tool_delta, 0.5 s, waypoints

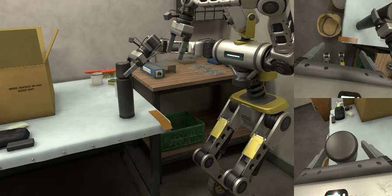R -129 263 1107, -75 59 -31, -38 0 93, 110. L 107 163 982, -30 95 2, -27 -11 96, 110. Camera 500, -2 34 94, 100 5 0

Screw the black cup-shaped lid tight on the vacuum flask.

R510499491500455500501 L505513554486528520500
